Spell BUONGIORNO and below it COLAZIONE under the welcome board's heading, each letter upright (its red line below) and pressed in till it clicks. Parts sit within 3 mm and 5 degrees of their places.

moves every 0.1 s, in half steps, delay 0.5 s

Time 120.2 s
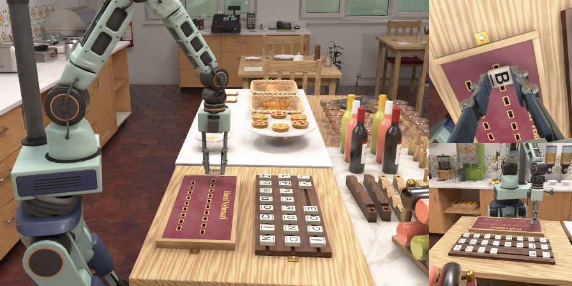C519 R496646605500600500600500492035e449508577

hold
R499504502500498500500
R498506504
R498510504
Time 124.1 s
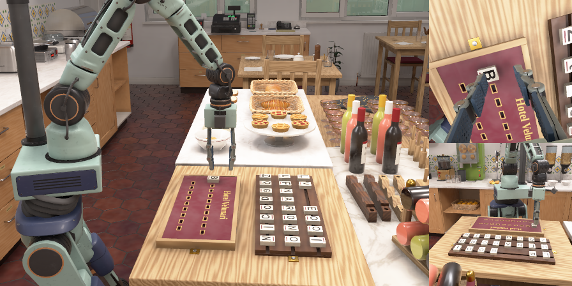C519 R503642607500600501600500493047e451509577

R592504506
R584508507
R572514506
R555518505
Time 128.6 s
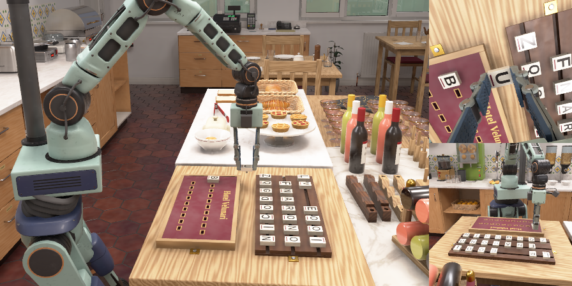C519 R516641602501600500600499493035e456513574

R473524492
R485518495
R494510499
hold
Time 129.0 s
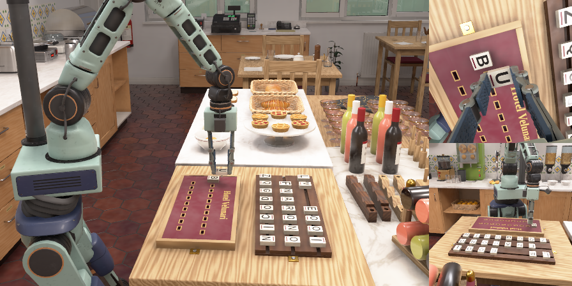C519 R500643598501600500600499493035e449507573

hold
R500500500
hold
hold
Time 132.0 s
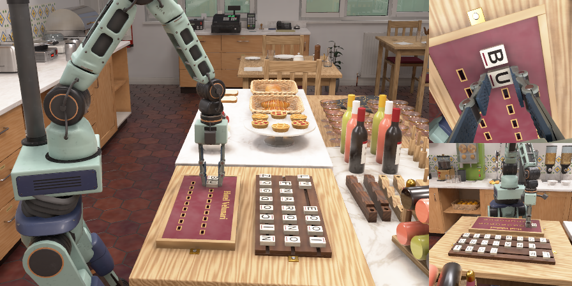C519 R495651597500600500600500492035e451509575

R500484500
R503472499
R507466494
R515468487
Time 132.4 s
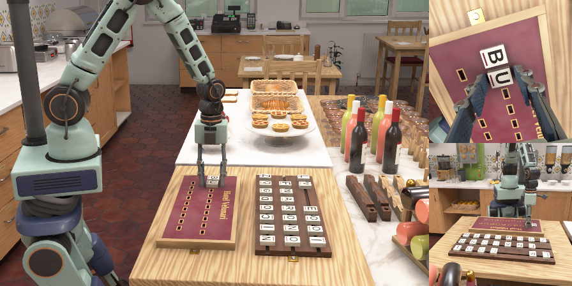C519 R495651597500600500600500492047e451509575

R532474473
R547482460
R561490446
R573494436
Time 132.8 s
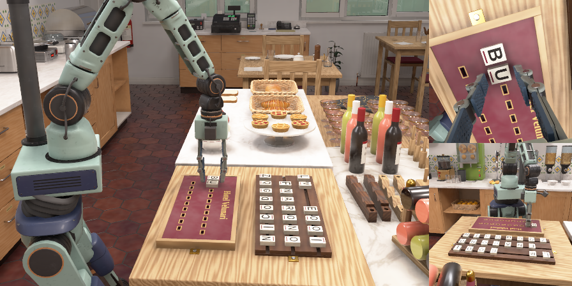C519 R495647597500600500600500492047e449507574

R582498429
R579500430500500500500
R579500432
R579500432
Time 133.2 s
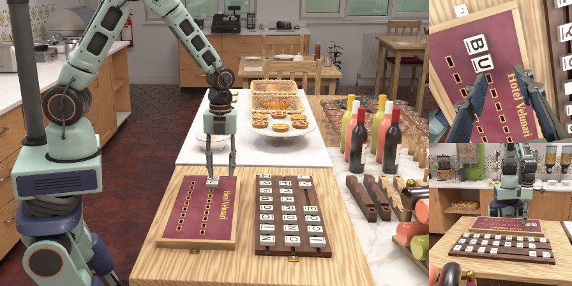C519 R503642590500600500600500492047e448506570

R581502431
R580502433
R581500431
R579500432
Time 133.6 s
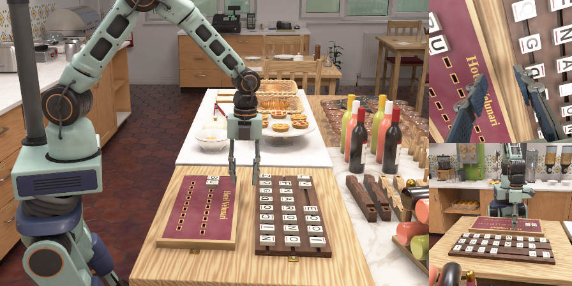C519 R520641575499600500600501492047e455512563

R579502432
R578508434499498497500
R567512444
R552516458
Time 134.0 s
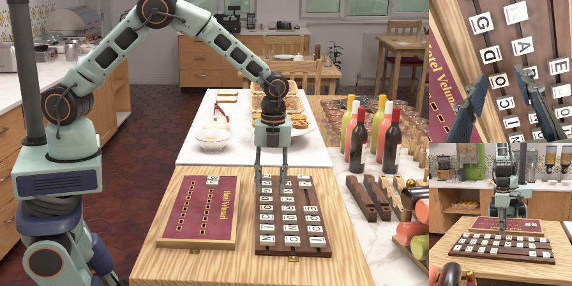C519 R537641560499600500600501492047e464521555

R535518470
R522520481
R510512492
R504506495
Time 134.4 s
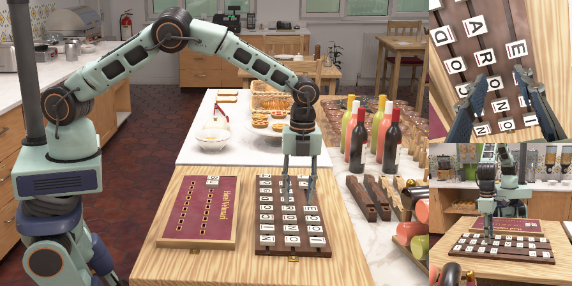C519 R555643543499600500600501493047e476538548

hold
R500500500500500500500
hold
hold
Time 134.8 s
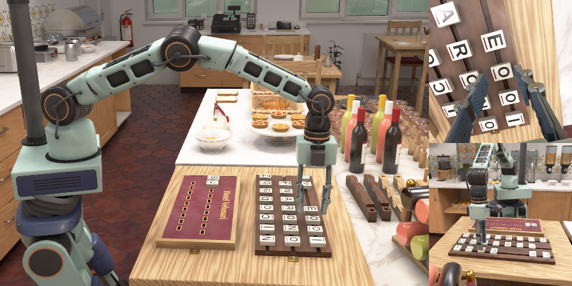C519 R561646539500600500600500492047e479546547

R501508503
R501516503
R501522503
R500520500
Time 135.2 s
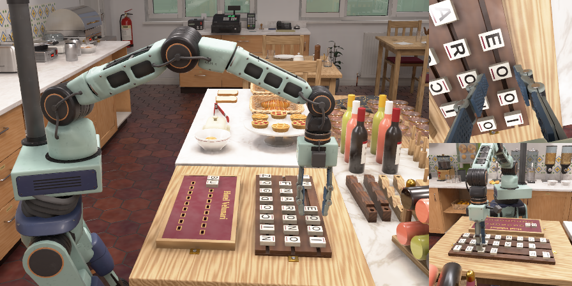C519 R561646538500600500600500492047e479546547

R500516500
R500510500
R500506500
hold
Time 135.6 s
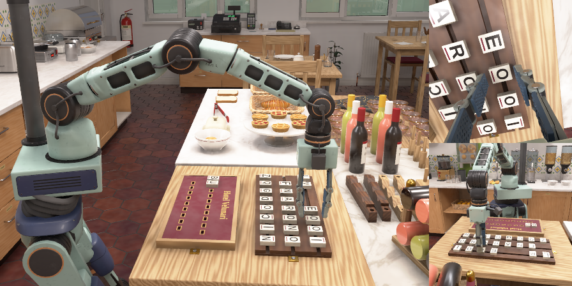C519 R561649539500600500600500492047e480547547

R500500500500500500479
hold
hold
hold
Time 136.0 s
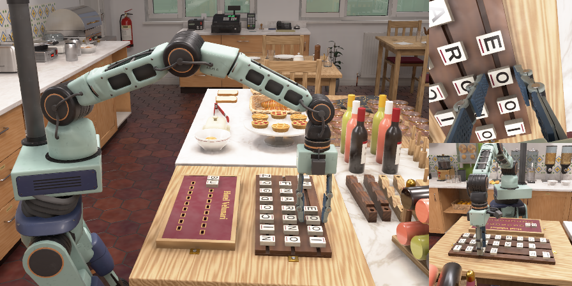C519 R561652539500600500600500492047e481548547

hold
hold
R500498500
R500486500
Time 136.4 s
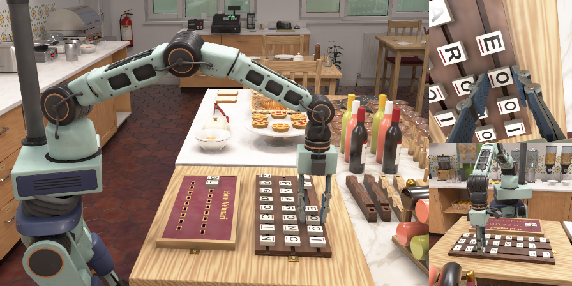C519 R561652539500600500600500492035e481549547

R499472502
R493462506
R484460511
R469468519
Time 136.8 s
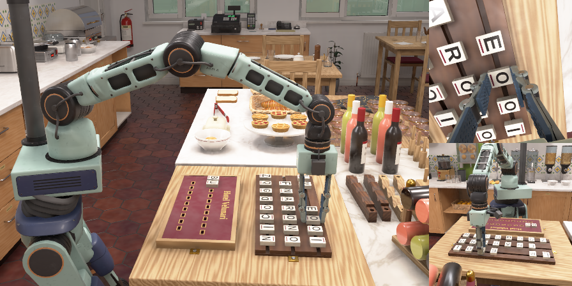C519 R561652539500600500600500492035e481548547

R456476531
R436484544
R423490553
R420496556
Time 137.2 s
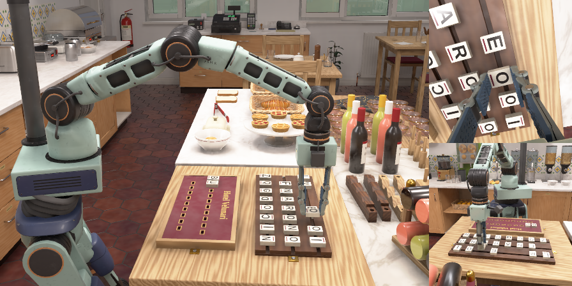C519 R560646540500600500600500492035e479545547

R420498556501502503500
R419500558
R422500557
R419500558
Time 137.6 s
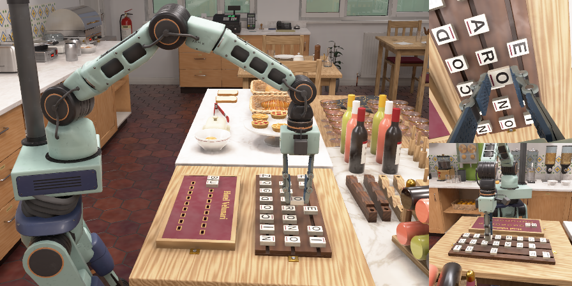C519 R547641549501600500600499493035e470528550

R419500558
R419500558
R422500557
R419502558
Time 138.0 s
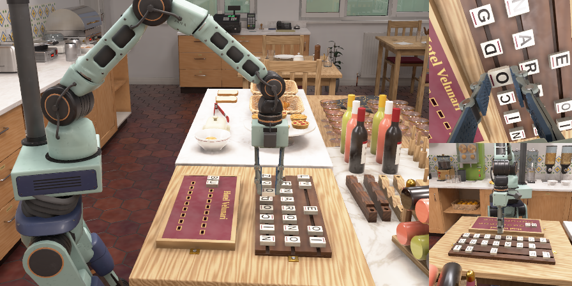C519 R532641561501600500600499492035e463519555

R423506555
R434514549
R447520540
R464526526
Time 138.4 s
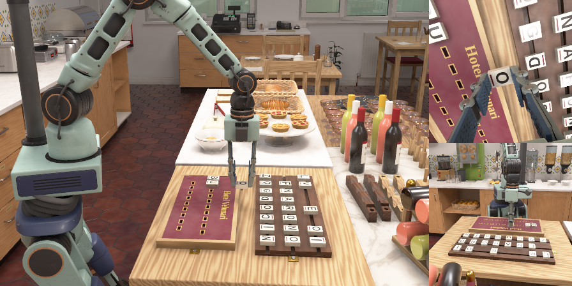C519 R514641573500600500600500492035e453511561

R478526514
R490518507
R495508502
hold
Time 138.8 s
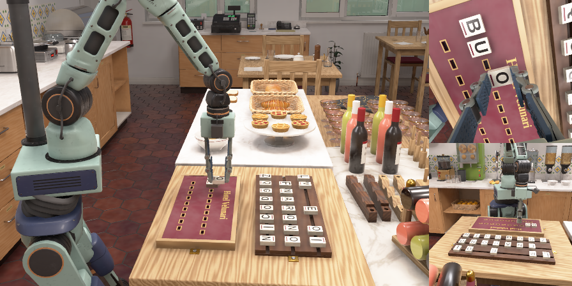C519 R498643585500600500600500492035e446505567

R500500500
hold
hold
R500502500
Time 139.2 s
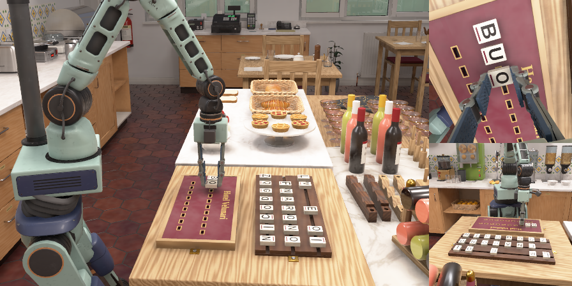C519 R494648588500600500600500492035e447506569

R502504501500498500500
R502508501
R500512500
R500514500
R500516500
R500518500
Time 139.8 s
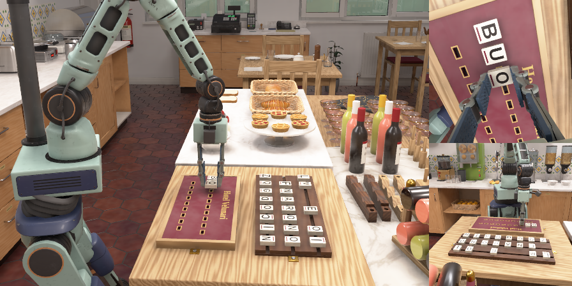C519 R494648588500600500600500492035e447506569

R500518500
R503522499500500500500
R503528499
hold
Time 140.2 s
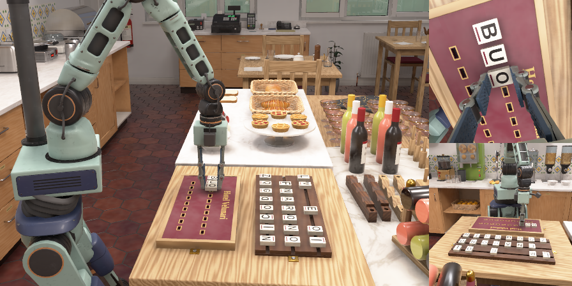C519 R494651588500600500600500493035e450508570

R503526499
R502512501
R502500501
R502496501
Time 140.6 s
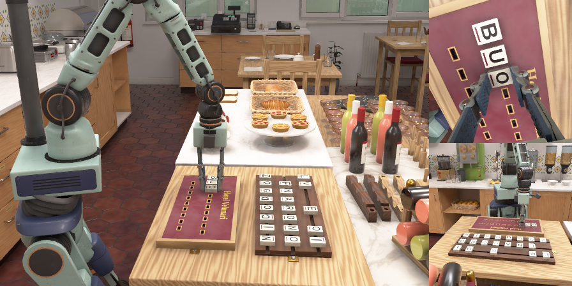C519 R494651588500600500600500493035e450508570

hold
hold
R500500500
hold
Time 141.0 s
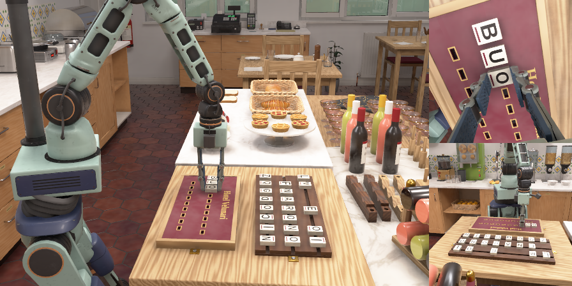C519 R494651588500600500600500493035e450508570

hold
hold
R500500500500500500512
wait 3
R500496500
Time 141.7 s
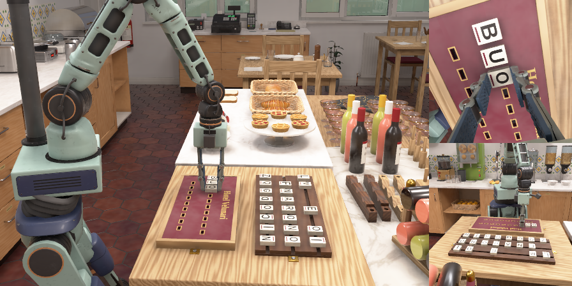C519 R494651588500600500600500493035e450508570

R500482500
R504470500
R511466500
R521468498
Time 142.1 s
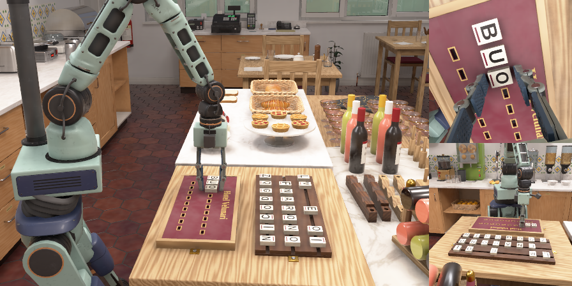C519 R494651588500600500600500493047e450508570

R537476495
R555482494
R573490493
R587496493
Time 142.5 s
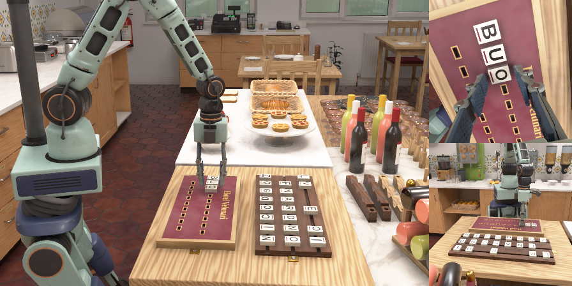C519 R495646588500600500600500493047e447506569

R590500490
R590500490
R590500490
R590502490
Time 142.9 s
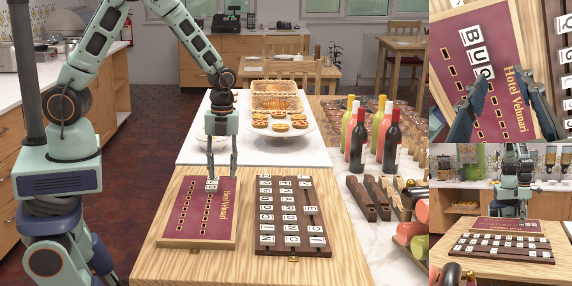C519 R506641587500600500600500493047e450508567

R590504490
R585508492
R570514494
R554518496
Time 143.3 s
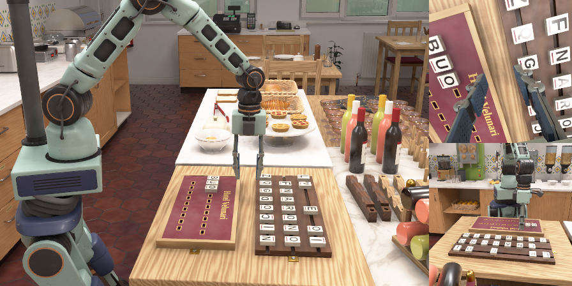C519 R524641585499600500600501493047e458514566

R537520497
R521518498
R509510500
hold
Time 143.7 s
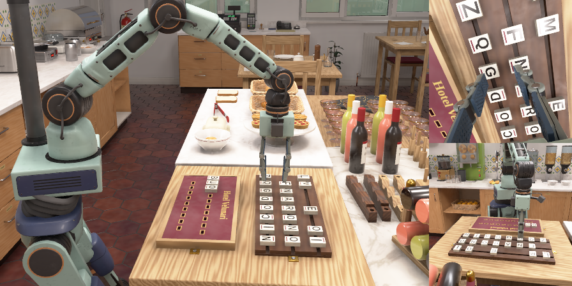C519 R544643583499600500600501493047e471528566

hold
R502510501
R502522501
R502526501
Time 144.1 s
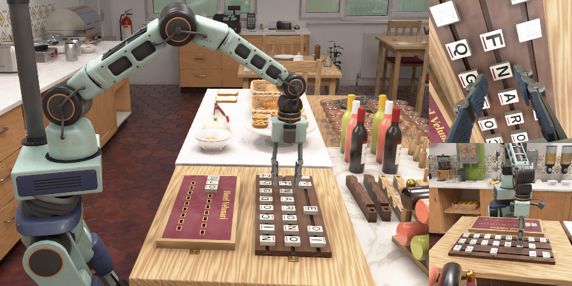C519 R549646582499600500600501493047e475533566

R502522501
R500516500
R500512500
hold
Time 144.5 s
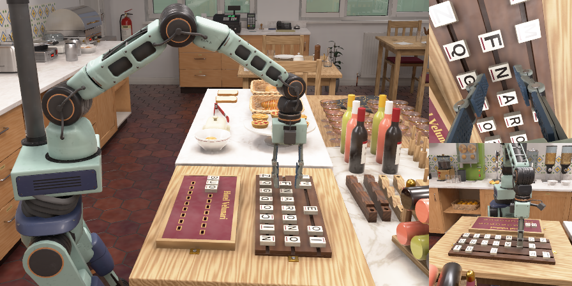C519 R550648582500600500600500493047e476534566

hold
R500500500500500500479
hold
hold
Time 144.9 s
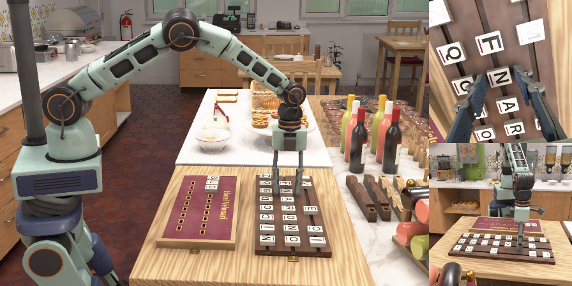C519 R550652582500600500600500493047e477536566

hold
hold
hold
R500496500
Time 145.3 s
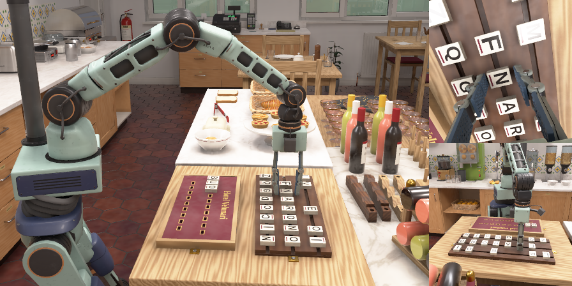C519 R550652582500600500600500493045e477536566

R500484500
R498472499
R491464500
R482462501
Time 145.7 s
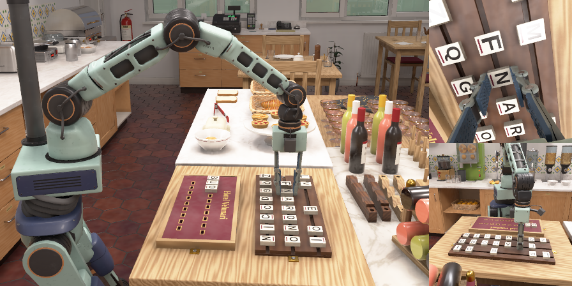C519 R550652582500600500600500493035e477536566

R466466498
R450474495
R430484495500502500500
R417492495
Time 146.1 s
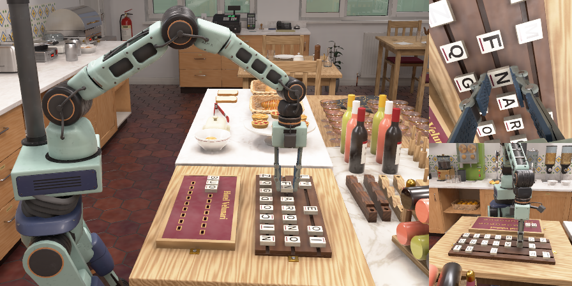C519 R550648582500600500600500493035e476535566

R408496494
R409498492
R409500492
R408500494
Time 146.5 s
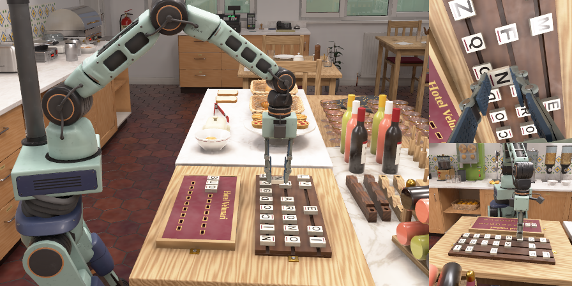C519 R541642582500600500600500493035e470526565

R410502495
R412506496
R425514495
R441520495
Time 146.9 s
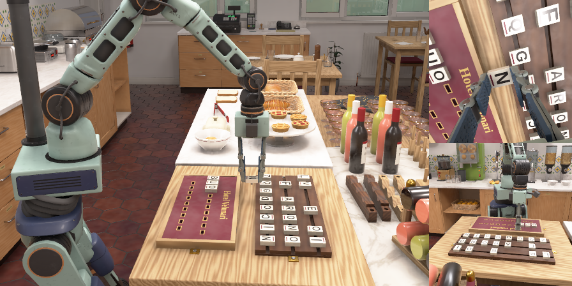C519 R519641580501600500600499492035e455512564

R460524497
R477524498
R487518499
R494508499
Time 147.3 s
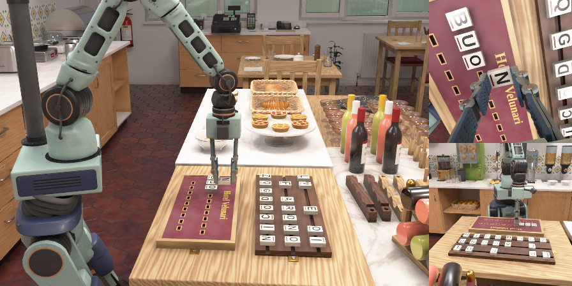C519 R500643580501600500600499492035e446505565

hold
hold
R502500501
hold
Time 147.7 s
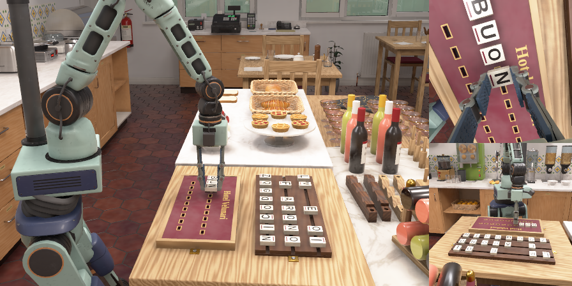C519 R494647579500600500600500492035e446505565

hold
R500502500
R500506500
R500510500
R500514500
R500516500
R500516500
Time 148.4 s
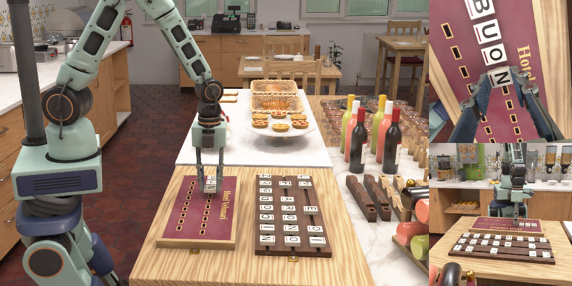C519 R493648579500600500600500492035e446505565

R500518500
R500520500
R501524498
R503528499
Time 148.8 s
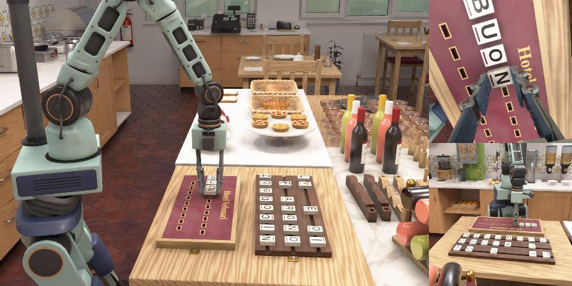C519 R493650579500600500600500492035e448507565

hold
R502526501
R502512501
R502500501
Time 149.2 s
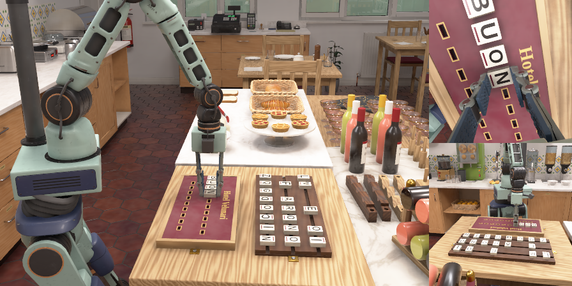C519 R493651579500600500600500492035e450507565

R502496501
hold
hold
R500500500
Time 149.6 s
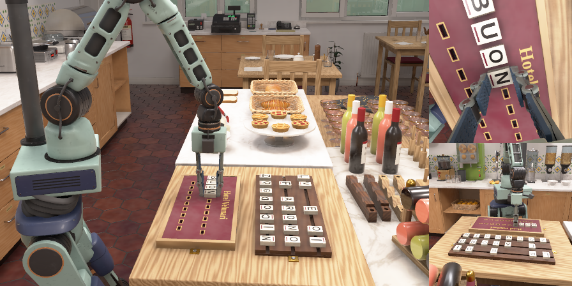C519 R493651579500600500600500492035e449507565

hold
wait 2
R500500500500500500512
hold
hold
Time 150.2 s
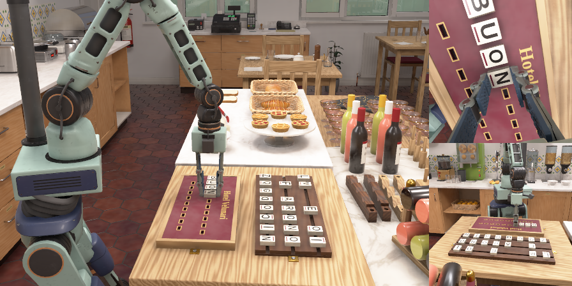C519 R493651579500600500600500492035e449507565

hold
R500494500
R500482500
R504470500
R513464501
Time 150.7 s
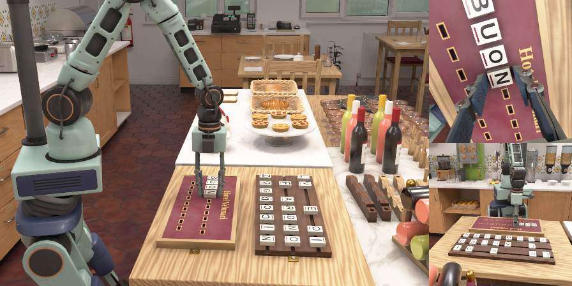C519 R493651579500600500600500492047e449507565

R524468504
R543474506
R565482507
R584490509
